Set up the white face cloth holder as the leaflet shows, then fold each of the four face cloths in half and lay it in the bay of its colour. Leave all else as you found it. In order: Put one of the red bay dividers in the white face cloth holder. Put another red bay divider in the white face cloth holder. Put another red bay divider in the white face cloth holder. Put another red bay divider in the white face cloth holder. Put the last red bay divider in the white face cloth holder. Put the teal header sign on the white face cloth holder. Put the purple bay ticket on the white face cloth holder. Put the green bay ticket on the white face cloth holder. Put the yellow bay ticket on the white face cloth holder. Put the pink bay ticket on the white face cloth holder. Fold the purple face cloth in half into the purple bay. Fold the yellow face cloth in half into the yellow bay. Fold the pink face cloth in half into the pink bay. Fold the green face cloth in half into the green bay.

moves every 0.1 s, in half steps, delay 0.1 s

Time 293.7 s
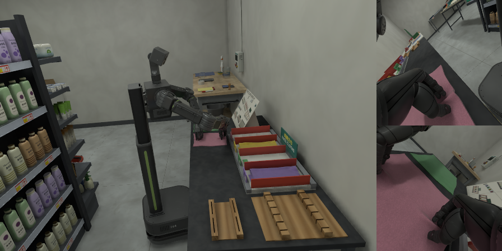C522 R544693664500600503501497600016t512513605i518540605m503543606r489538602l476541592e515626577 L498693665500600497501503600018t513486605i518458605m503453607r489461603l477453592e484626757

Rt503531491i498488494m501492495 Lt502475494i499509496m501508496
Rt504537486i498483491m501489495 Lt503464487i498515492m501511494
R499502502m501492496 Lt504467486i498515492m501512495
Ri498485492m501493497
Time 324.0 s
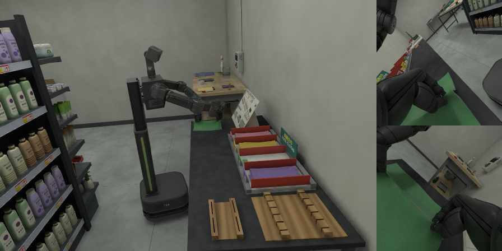C522 R545683733500600503504497600000t514527604i518539604m503537605r489538603l476540592e502622652 L499683735500600497504503600000t513472604i518460605m504461605r490462602l477461592e468621822

hold
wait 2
R497486501 L497486501
R497472501 L497472501
R498454499 L497452501
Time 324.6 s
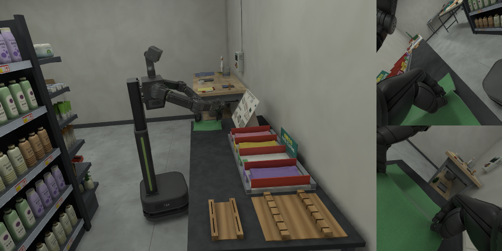C522 R545682733500600503504497600000t514527604i518539604m503537605r489538603l476540592e502622651 L499681735500600497504503600000t513472604i518460605m504461605r490462602l477461592e468621822

R498440499e508468490 L497436501e508464507
R498430499 L498426499e510458508
R498424499 L498422499
R497424501 L498422499
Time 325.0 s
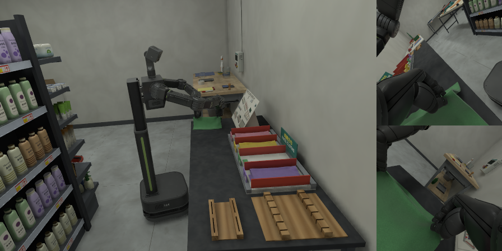C522 R545672733500600503504497600000t514527604i518539604m503537605r489538603l476540592e503618650 L499672735500600497504503600000t513472604i518460605m504461605r490462602l477461592e468616823

R497424501 L498422499
R498424499 L496420498
R499422497 L497418496
R501418494 L501416489
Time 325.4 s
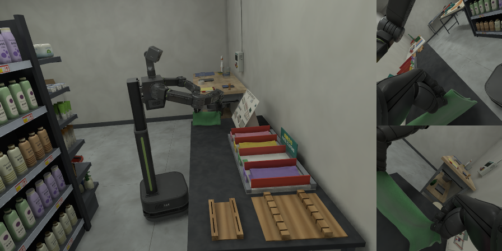C522 R545660733500600503504497600000t514527604i518539605m503537605r489538603l476540592e504612648 L499659734500600497504503600000t513472604i518460605m504461605r490462602l477461592e469610824

R504418489e504460493 L505418482e517456486
R508428482 L509432475
R509444475 L512452470502500501500
R512462470 L515472465
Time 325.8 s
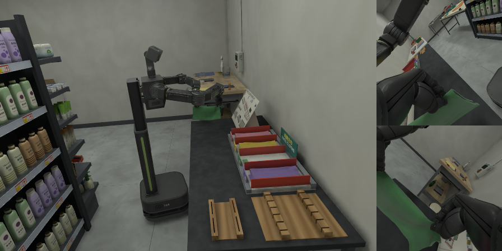C522 R547648731500600503504497600000t514527604i518539605m503537605r489538603l476540592e505606646 L500647732500600497504503600000t513472604i518460605m504461605r490462602l477461592e471603823

R517476466 L516482459
R519484460 L519488453
R523490453 L522492448
R525492446 L526494441501500498500
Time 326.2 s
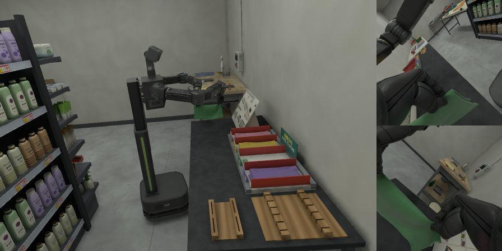C522 R550644725500600503504497600000t514527604i518539605m503537605r489538603l476540592e504604644 L504644725500600498504502600000t513472604i518460605m504461605r490462602l477461592e476601817

R528494440 L528494433503498499500
R532494433 L532494426e534490425
R535494428 L534494421
R538496423501498498500 L537496416
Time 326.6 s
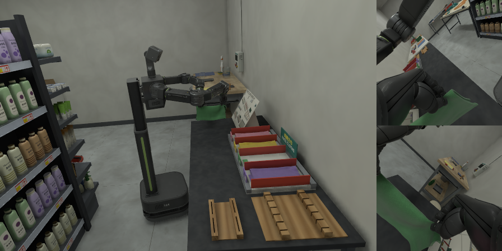C522 R555643715500600503504497600000t514527604i518539605m503537605r489538603l476540592e502605641 L509643714499600499503501600000t513472604i518460605m504461605r490462602l477461592e481600807

R540496419e495494488 L537496413501500498500
R536498426 L533498420
R528496440 L527498435
R517496461498500499500 L515500460
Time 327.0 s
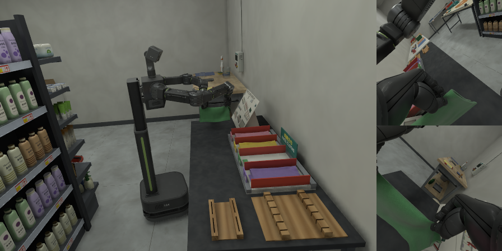C522 R561643703500600504503496600000t514527604i518539605m503537605r489538603l476540592e501604638 L515643701499600500503500600000t513472604i518460605m504461605r490462602l477461592e486599792

hold
L500498496
hold
hold
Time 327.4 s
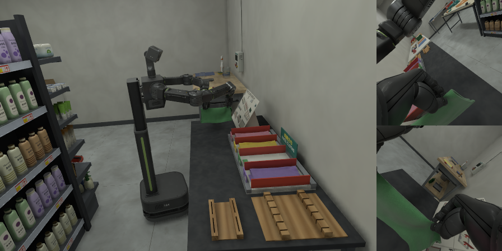C522 R563643699500600504503496600000t514527604i518539605m503537605r489538603l476540592e501604637 L517643697500600500503500600000t513472604i518460605m504461605r490462602l477461592e487600787

hold
hold
hold
R497498505
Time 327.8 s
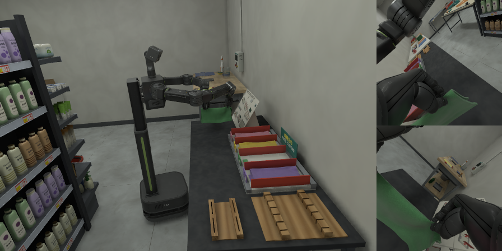C522 R563643699500600503503497600000t514527604i518539605m503537605r489538603l476540592e501604637 L517643697500600500503500600000t513472604i518460605m504461605r490462602l477461592e487600786

hold
hold
hold
hold
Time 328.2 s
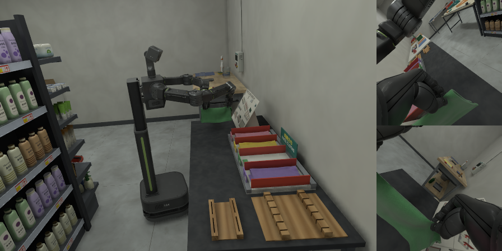C522 R563643700500600503503497600000t514527604i518539605m503537605r489538603l476540592e501604638 L517643697500600500503500600000t513472604i518460605m504461605r490462602l477461592e487600786

hold
hold
hold
hold
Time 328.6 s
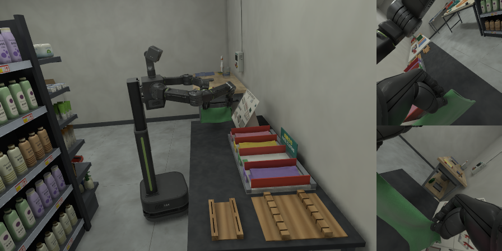C522 R563643700500600503503497600000t514527604i518539605m503537605r489538603l476540592e501604638 L517643697500600500503500600000t513472604i518460605m504461605r490462602l477461592e487600786

hold
hold
hold
hold
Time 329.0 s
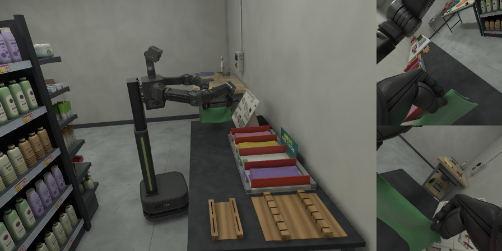C522 R563643700500600503503497600000t514527604i518539605m503537605r489538603l476540592e501604638 L517643697500600500503500600000t513472604i518460605m504461605r490462602l477461592e487600786

hold
hold
hold
B500498500
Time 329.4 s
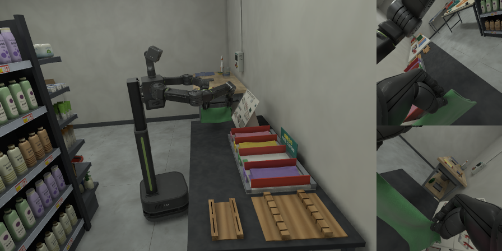C522 R563643700500600503503497600000t514527604i518539605m503537605r489538603l476540592e501604638 L517643697500600500503500600000t513472604i518460605m504461605r490462602l477461592e487600786

B501493500
B501488500
B502483501
B502477501
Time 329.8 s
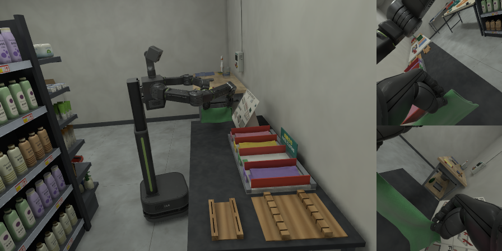C522 R564643697500600503503497600000t514527604i518539605m503537605r489538603l476540592e502604635 L518643694500600500503500600000t513472604i518460605m504461605r490462602l477461592e488600784

R496498498 B503472500
B503468500
B504464501
B505459501
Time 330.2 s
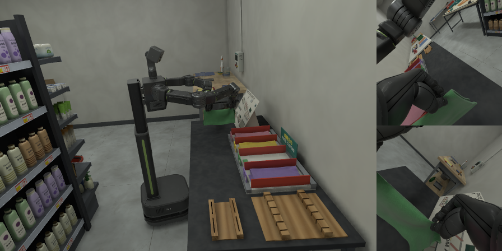C522 R568643684500600503503497600000t514527604i518539605m503537605r489538603l476540592e506604624 L522643682500600500503500600000t513472604i518460605m504461605r490462602l477461592e491600773

B505455501
B505452501
B505448501
B506445500
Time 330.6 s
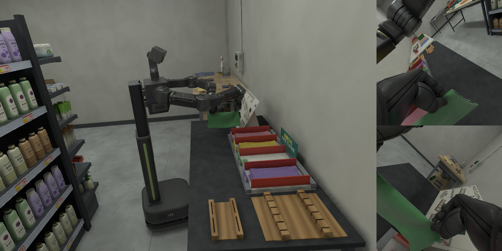C522 R575643666500600503502497600000t514527604i518539605m503537605r489538603l476540592e512604606 L529643663500600500502500600000t513472604i518460605m504461605r490462602l477461592e497600755

B506442501
B506440501
B506438501
B507437501
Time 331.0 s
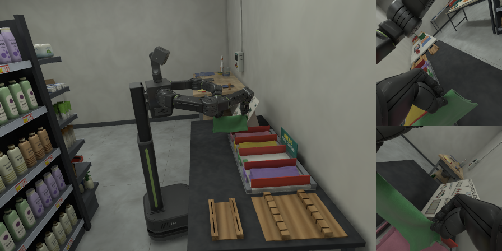C522 R583643642500600503502497600000t514527604i518539605m503537605r489538603l476540592e520604583 L537643639500600500502500600000t513472604i518460605m504461605r490462602l477461592e505600732

B507436501
B507435501
B507434501
B507434502
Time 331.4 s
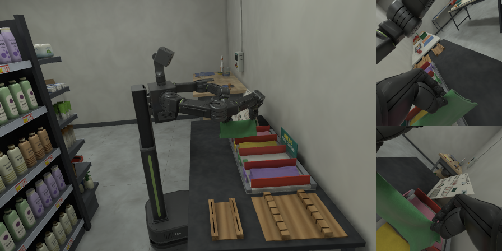C522 R593643616500600503502497600000t514527604i518539605m503537605r489538603l476540592e530604557 L546643613500600500502500600000t513472604i518460605m504461605r490462602l477461592e514600705

B507435502
B507436501
B506438501
B506440501
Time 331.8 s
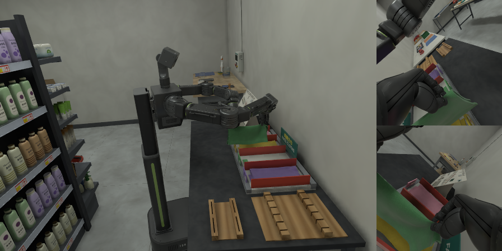C522 R602643590500600503501497600000t514527604i518539605m503537605r489538603l476540592e540604530 L556643587500600500502500600000t513472604i518460605m504461605r490462602l477461592e523600679

B506442501
B506444501
B506447501
B505450501
